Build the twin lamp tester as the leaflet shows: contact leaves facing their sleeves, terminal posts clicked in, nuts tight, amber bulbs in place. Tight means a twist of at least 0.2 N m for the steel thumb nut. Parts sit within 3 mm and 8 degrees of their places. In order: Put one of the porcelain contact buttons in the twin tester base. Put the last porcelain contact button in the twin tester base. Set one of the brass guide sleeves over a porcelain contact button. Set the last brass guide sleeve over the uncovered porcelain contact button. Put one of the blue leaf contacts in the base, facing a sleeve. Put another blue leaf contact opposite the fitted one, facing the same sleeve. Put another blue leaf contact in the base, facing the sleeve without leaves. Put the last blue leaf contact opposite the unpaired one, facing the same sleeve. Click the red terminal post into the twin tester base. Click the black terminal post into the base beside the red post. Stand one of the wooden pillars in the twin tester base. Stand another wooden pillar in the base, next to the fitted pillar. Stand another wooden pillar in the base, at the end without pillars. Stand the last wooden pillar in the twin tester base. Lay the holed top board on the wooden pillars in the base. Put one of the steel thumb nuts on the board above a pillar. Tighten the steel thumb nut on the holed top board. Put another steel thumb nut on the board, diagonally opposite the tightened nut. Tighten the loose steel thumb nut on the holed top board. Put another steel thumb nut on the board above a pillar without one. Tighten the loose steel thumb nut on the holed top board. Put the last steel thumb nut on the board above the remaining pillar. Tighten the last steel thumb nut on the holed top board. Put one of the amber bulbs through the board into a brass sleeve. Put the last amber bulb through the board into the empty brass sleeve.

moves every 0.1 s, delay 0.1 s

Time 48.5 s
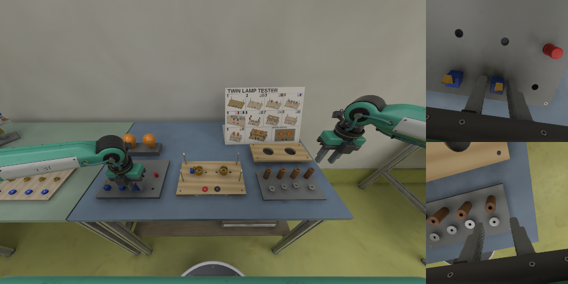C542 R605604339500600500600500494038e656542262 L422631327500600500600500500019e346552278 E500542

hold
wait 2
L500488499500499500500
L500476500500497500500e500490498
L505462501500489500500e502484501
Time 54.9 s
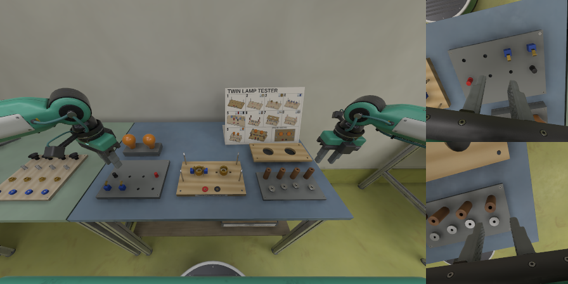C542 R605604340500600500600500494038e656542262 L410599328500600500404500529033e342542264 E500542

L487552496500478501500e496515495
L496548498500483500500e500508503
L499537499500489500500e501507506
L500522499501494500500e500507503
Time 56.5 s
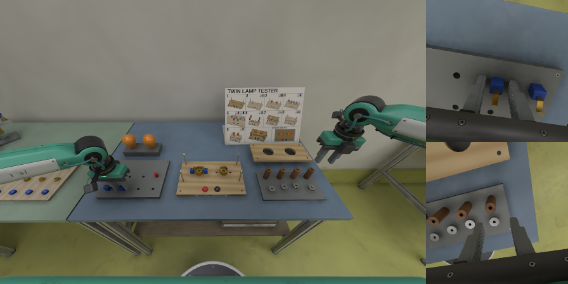C542 R605604339500600500600500494038e656542262 L406631327500600500400500500033e341551265 E500542

hold
hold
hold
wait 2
L500489500
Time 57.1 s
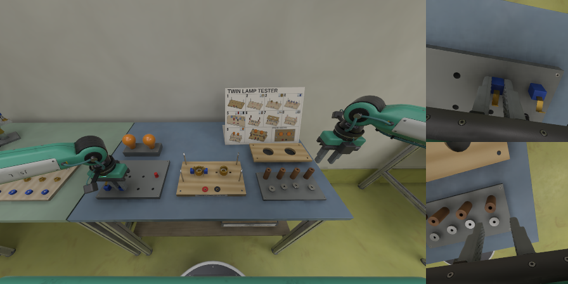C542 R605604339500600500600500494038e656542262 L406631327500600500400500500017e341550265 E500542

L500478500500501500500
L503465500500508500500
L509457501500515500500
L521456504500520500500
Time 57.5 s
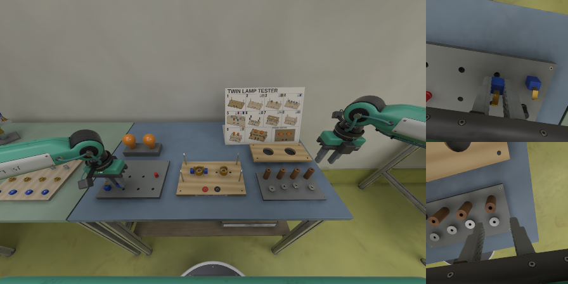C542 R605604339500600500600500494038e656542262 L407623327500600500400500504017e341549264 E500542

L534463506500522500500
L544475509500522501500
L549486510500520500500e528476548
L552493510500518500500
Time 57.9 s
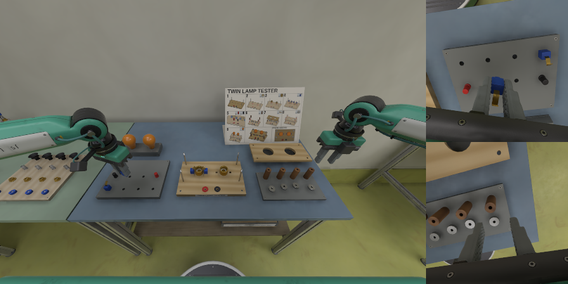C542 R605604340500600500600500494038e656542262 L422607330499600500407499537017e349539279 E500542

L552494510500517499500
L553495510500517499500
L552496511500517499500e539488544
L552496511500517499500e543489542
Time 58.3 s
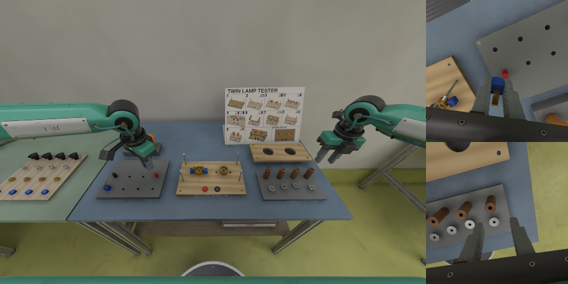C542 R605604339500600500600500494038e656542262 L444605335499600500419499559017e364533298 E500542

L552495510500518499500e544489538
L552495510501518499500
L552495510501517500500
L552496510500517500500
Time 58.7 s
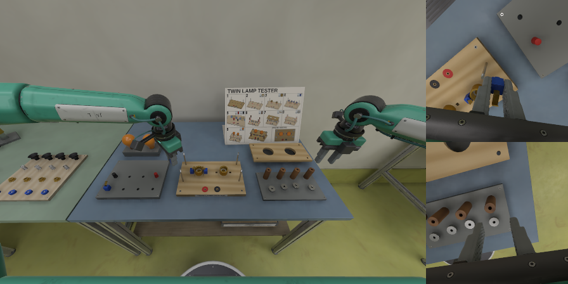C542 R605604339500600500600500494038e656542261 L463604339500600500435500576017e377530310 E500542

L552496511500517499500
L552498511500518499500
L550503510500519499500e548504522
L545515509501522499500
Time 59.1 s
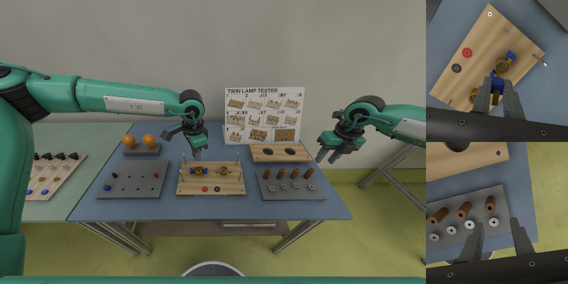C542 R605604339500600500600500494038e656542261 L485602344499600500456500590017e397530322 E500542

L537529507501523499500
L523541504501522499500
L510546502500519500500
L502539500500513500500
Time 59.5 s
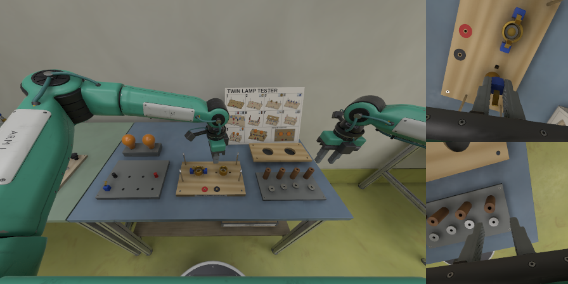C542 R605604339500600500600500494038e655542261 L501613347499600500486500599017e413537329 E500542

L499527499500507500500
L499513499501503499500
hold
hold
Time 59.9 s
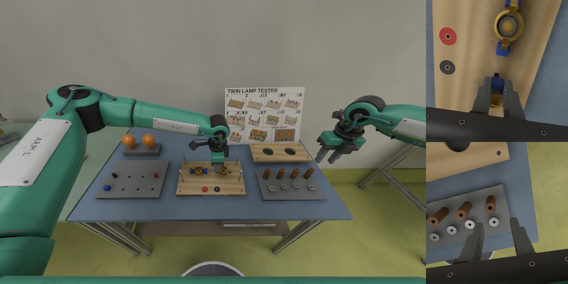C542 R605604339500600500600500494038e656542261 L502626347500600500499500600017e415544331 E500542

hold
hold
L498503499
L498506499
L498507499
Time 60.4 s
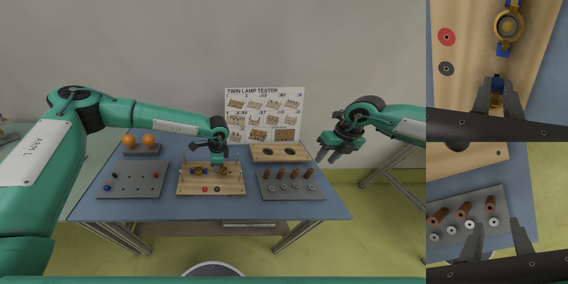C542 R605604339500600500600500494038e656542261 L502627348500600500499500600017e415545331 E500542

L499507499
L499508499
L499508499
L499505499
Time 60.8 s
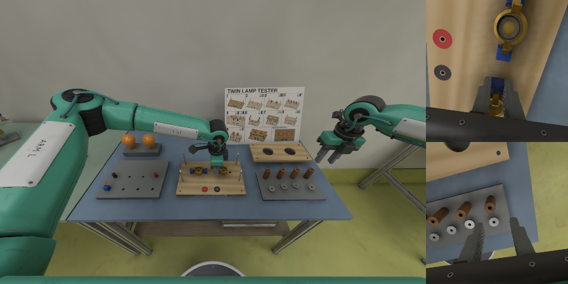C542 R605604339500600500600500494038e656542261 L502631348500600500499500600017e415547331 E500542

hold
hold
L499501499500500500513
hold
hold
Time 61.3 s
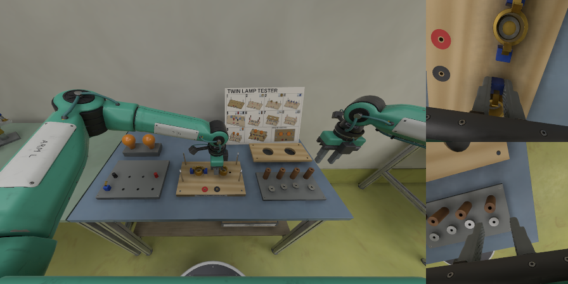C542 R605604339500600500600500494038e656542261 L502631348500600501499499600025e415547331 E500542

hold
L499497499
L499488499e500492499
L499477499500502500500e499486498
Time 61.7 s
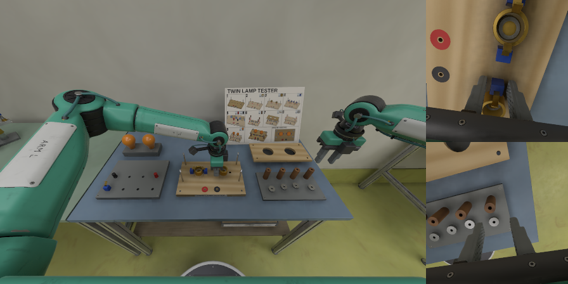C542 R605604339500600500600500494038e656542261 L502631348500600501499499600030e415547331 E500542

L498462499500508500500e496480496
L495451499500514500500
L484449497500520500500
L472454494500523500500
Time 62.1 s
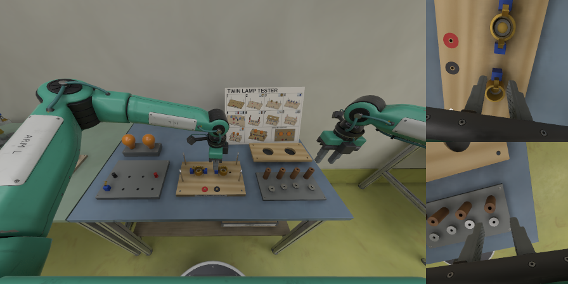C542 R605604339500600500600500494038e655542261 L500614347500600501513499599030e410537328 E500542

L458470492500523500500
L448484490499521500500
L443496489499519500500e449502477
L442501488500519500503e450504474
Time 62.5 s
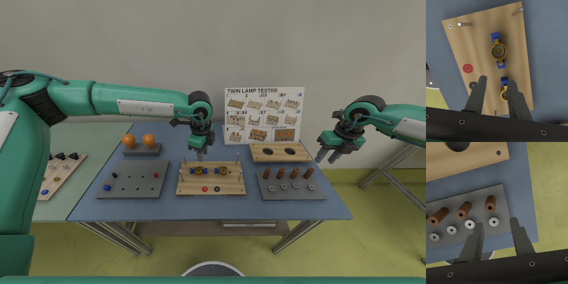C542 R605604339500600500600500494038e656542261 L486603345500600501541499591030e396534323 E500542

L442504488500518500500e451507471
L442504488500518500500
L442503488500518501500
L442503488499518501500
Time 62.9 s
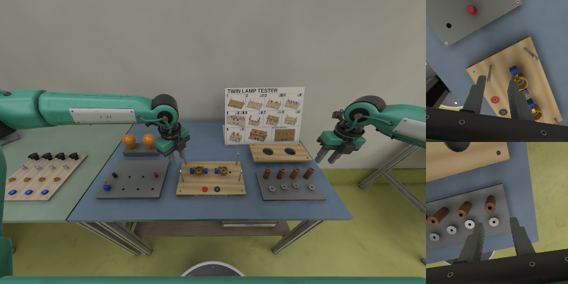C542 R605604339500600500600500494038e656542261 L459605340501600501566499575033e370538306 E500542

L443503488499518500500
L443503489500517500500e461511455
L442503489500517501500e464510453
L443503488500518501500e468512452
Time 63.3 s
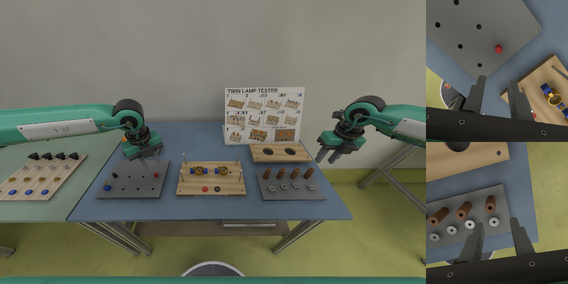C542 R605604339500600500600500494038e656542261 L436606335501600501583499556033e353543287 E500542

L443503488500518500500e471515450
L443503489500518500500e475516450
L443503489500518501500e480515452
L444505489500518501500e485515455
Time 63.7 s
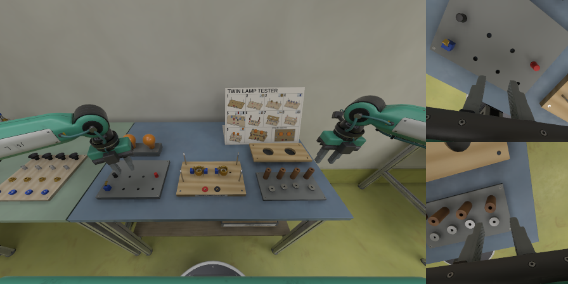C542 R605604339500600500600500494038e656542262 L412608331501600501595499533033e342550265 E500542

L450515490500520501500e488516460
L459526491500521501500e493514470
L475529495500516501500
L489525498500510500500
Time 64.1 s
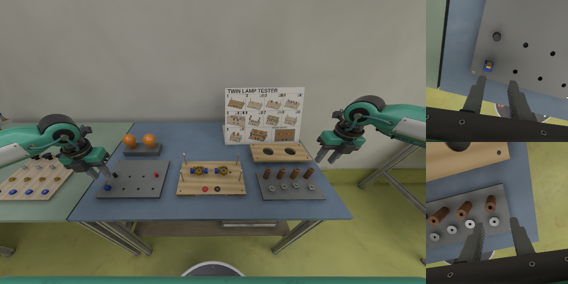C542 R605604340500600500600500494038e656542262 L393616327500600500600500505033e338555252 E500542

L498514499500505500500
L500505499
hold
hold
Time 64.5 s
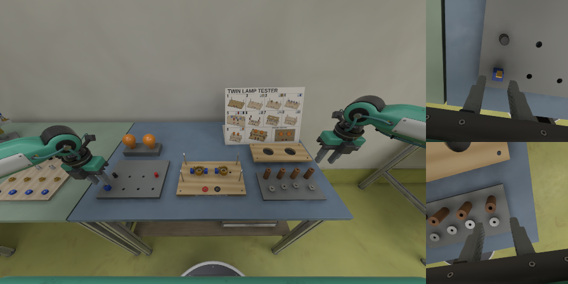C542 R605604340500600500600500494038e656542262 L391621327500600500600500499033e338556251 E500542

hold
hold
L501499499
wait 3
L501510499
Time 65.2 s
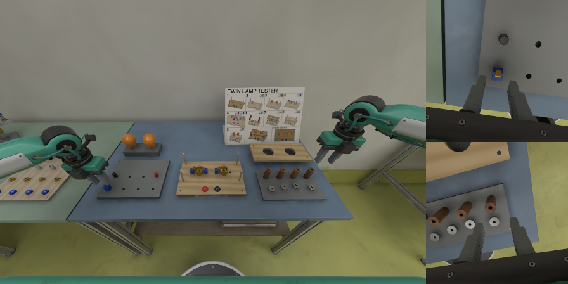C542 R605604340500600500600500494038e656542262 L391621327500600500600500499033e338556251 E500542

L501520499500499500500
L500523499
L500519499
L500511499
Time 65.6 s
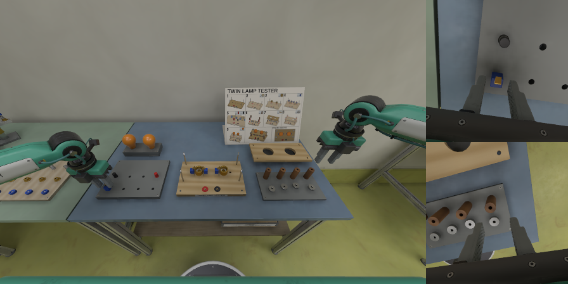C542 R605604340500600500600500494038e656542262 L392629327500600500600500500033e338557253 E500542

L500504499
hold
L500499499500500500476
L500499499
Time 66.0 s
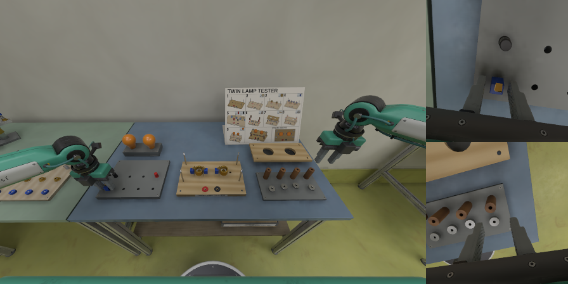C542 R605604340500600500600500494038e656542262 L392631327500600500600500500033e338557253 E500542

hold
hold
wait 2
L500488499
L503477499500498500500
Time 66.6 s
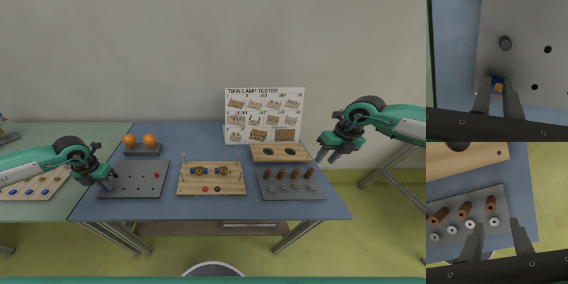C542 R605604340500600500600500494038e656542262 L392631327500600500600500500017e338557253 E500542

L516470502500492500500
L530469505500487500500e506487524
L544474507500484501500
L552481508500484500500
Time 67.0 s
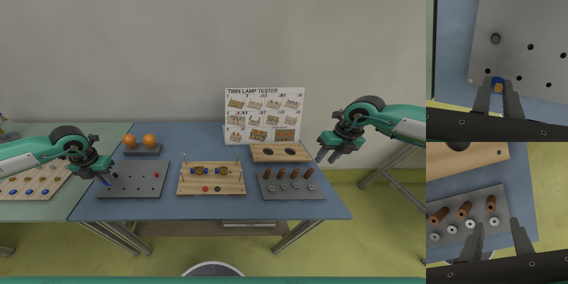C542 R605604340500600500600500494038e656542262 L398620328500600500600500510017e339555257 E500542

L556487508500485500500
L555488508500485500500
L555487508500484499500e527484551
L555487508500484499500e531483550
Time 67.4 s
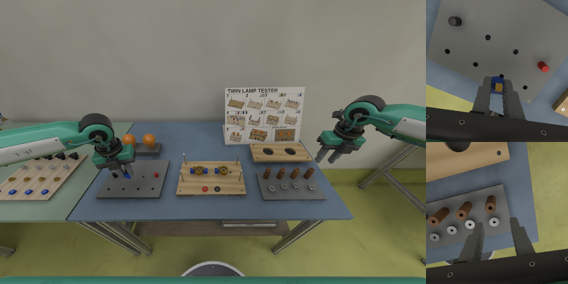C542 R605604339500600500600500494038e656542262 L420613331499600500595501532017e346548277 E500542

L555487508501485499500e534484548
L555487508501485500500e538485547
L555487508500485500500e539486544
L555487509500484499500e543486541
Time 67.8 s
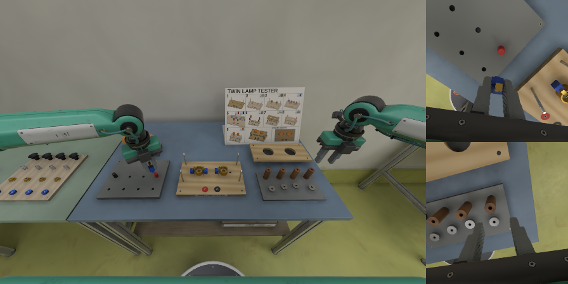C542 R605604339500600500600500494038e656542262 L443609335499600500585501552017e360542297 E500542

L555487509500484499500
L554487508501485500500
L554487508501485500500
L554487508501485499500
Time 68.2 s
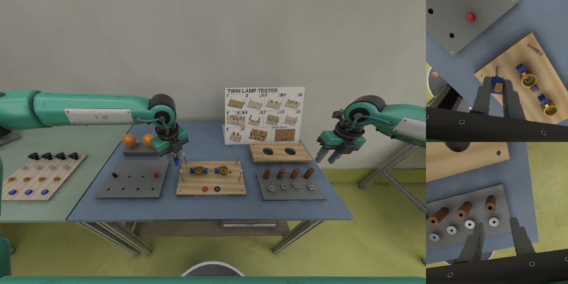C542 R605604339500600500600500494038e656542261 L469602340499600500570501572017e384534316 E500542

L555487508500484499500e551490525
L555487508500485499500e552488521
L554487508501485500500e553489518
L554489508501484500500e553492515
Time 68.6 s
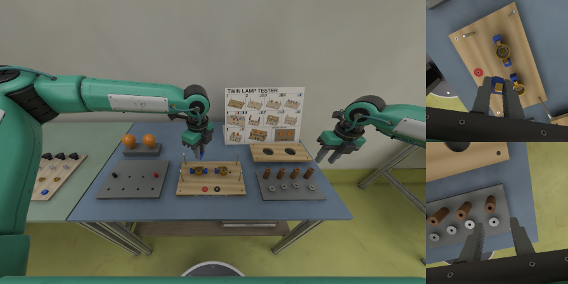C542 R605604339500600500600500494038e656542261 L492597343499600500552501586017e405530325 E500542

L553498508501482499500e553497513
L550509508501480499500
L537528506501480499500
L522544503500480499500
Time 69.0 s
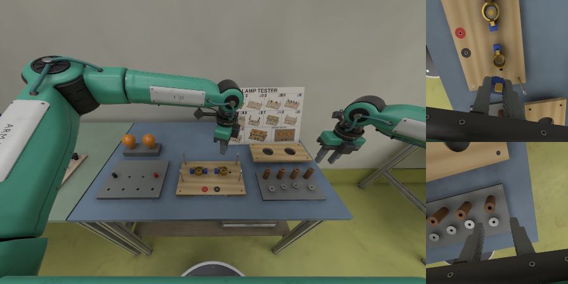C542 R605604339500600500600500494038e655542261 L511597347499600500531500595017e422529329 E500542

L508554501500482499500
L501553500501484500500
L499543499501489500500
L499529498501494499500
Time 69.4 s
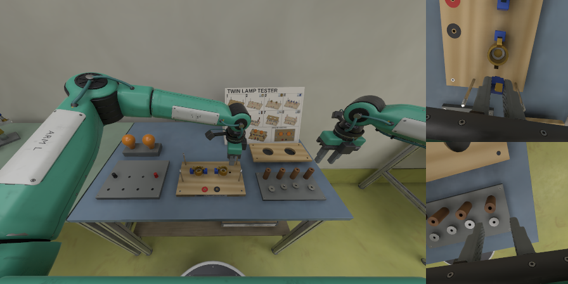C542 R604604339500600500600500494038e655542261 L518618348499600500505500600017e430539332 E500542

L499515498
L498505499500499500500
hold
hold
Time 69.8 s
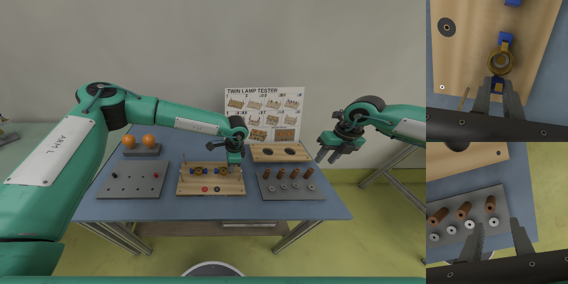C542 R605604339500600500600500494038e656542261 L518626348500600501499499600017e430543333 E500542

hold
hold
Le503498500
Re500503502 L498498499
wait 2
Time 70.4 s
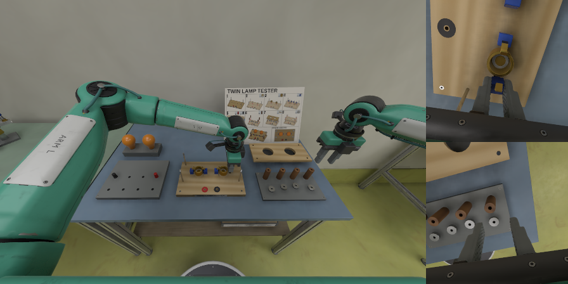C542 R605604339500600500600500494038e656542261 L517626348500600501499499600017e430543333 E500542

L499499499
hold
L499501499
L500504498
L500507498
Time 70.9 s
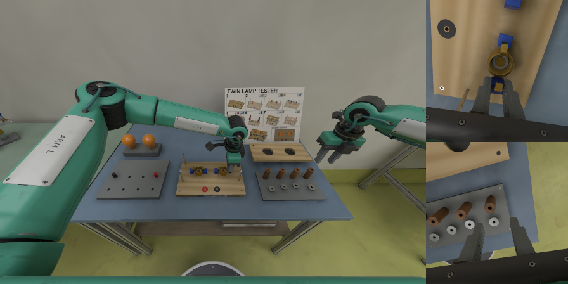C542 R605605339500600500600500494038e656543261 L517626348500600501499499600017e430543333 E500542

L499507499
L499507499
L499508499
L499507499
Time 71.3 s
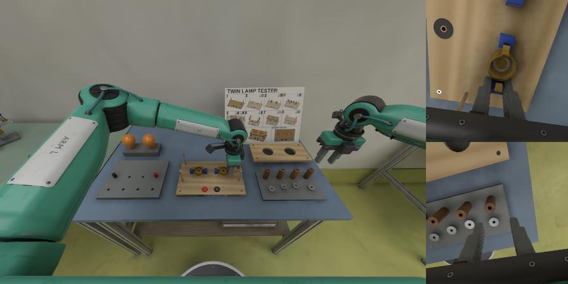C542 R605605339500600500600500494038e656543261 L517630348500600501499499600017e431545333 E500542

hold
hold
hold
L499501499500500500513
hold
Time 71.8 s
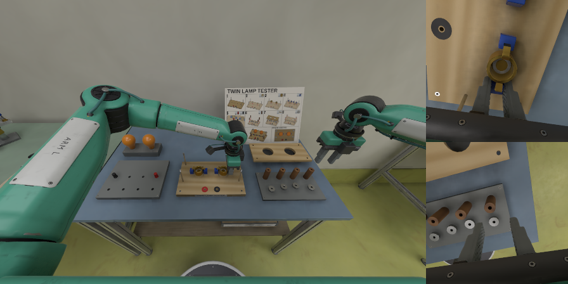C542 R605605339500600500600500494038e656543262 L518631348500600501499499600017e431545333 E500542

hold
hold
L499493499
L499483499
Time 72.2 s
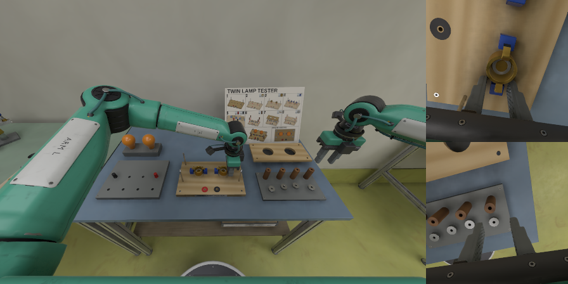C542 R605605339500600500600500494038e656543261 L517631347500600501499499600030e431545333 E500542

L498470500500505499500
L496457499500511499500
L489450498500516500500
L479450498500520500500
